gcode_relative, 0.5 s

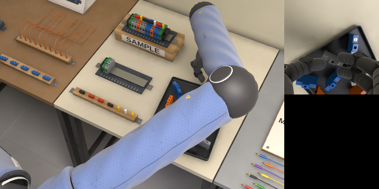R 874 -121 884, -1 -1 -100, -19 -98 1, 21, tips 0 -23 159, 15 21 160, -15 22 160. Base. Camera 27 -706 2181, 40 44 -80, 72 -69 -2

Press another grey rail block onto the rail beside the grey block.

G91 G1 X-0.7 Y-2.2 Z-15.1 A0.0 B0.0 C0.0 S21.5
